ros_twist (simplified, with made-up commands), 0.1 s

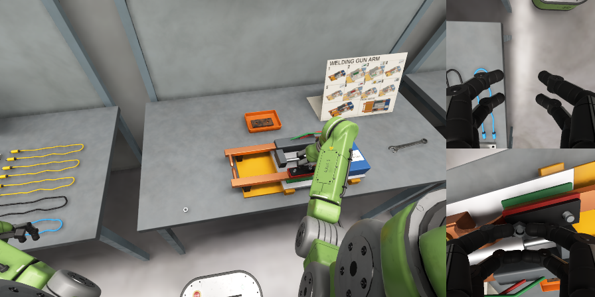R 483 -411 107, 17 -4 -99, 22 97 0, 12, tips 18 -15 130, 18 13 131, -18 7 128, -18 -5 127. L 304 532 165, 0 0 -100, -100 -1 0, 45, tips 19 31 146, 18 -31 146, -18 -31 147, -18 31 146. Base. Head -9 54. Camera 105 -10 823, 57 -9 -81, -15 -99 0

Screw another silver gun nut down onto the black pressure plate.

right_twist: {linear: {x: -0.026, y: -0.031, z: 0.008}, angular: {x: 0.01, y: 0.01, z: -2.09}}
right_gripper: {position: 0.000}
right_thumb: {thumb_x: 0.000, thumb_y: 0.000, thumb_z: 0.000}
right_index: {index_x: 0.000, index_y: 0.000, index_z: 0.000}
right_middle: {middle_x: 0.000, middle_y: 0.000, middle_z: 0.000}
right_ring: {ring_x: 0.000, ring_y: 0.000, ring_z: 0.000}
left_twist: {linear: {x: 0.000, y: 0.000, z: 0.000}, angular: {x: 0.00, y: 0.00, z: 0.00}}
left_gripper: {position: 0.046}
left_thumb: {thumb_x: 0.000, thumb_y: 0.000, thumb_z: 0.000}
left_index: {index_x: 0.000, index_y: 0.000, index_z: 0.000}
left_middle: {middle_x: 0.000, middle_y: 0.000, middle_z: 0.000}
left_ring: {ring_x: 0.000, ring_y: 0.000, ring_z: 0.000}
cmd_vel: {linear: {x: 0.000, y: 0.000}, angular: {z: 0.00}}
head: {pan: 0.00, tilt: 0.00}
